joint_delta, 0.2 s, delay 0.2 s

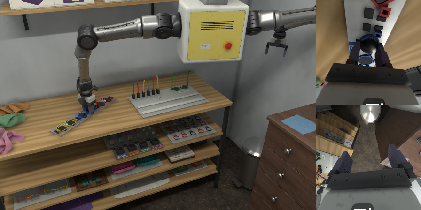R joints 53 111 -79 129 85 -64 56, 241 -520 306, 0 0 -100, -57 -82 0, 94. L joints 34 87 -106 82 107 -18 -58, 164 664 31, 2 -1 -100, -65 -76 -1, 41. Torso joints 499. Base. Camera -1389 459 959, 85 -12 -51, -14 -99 0

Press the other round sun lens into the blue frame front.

L504503498508466498533515 B500500500
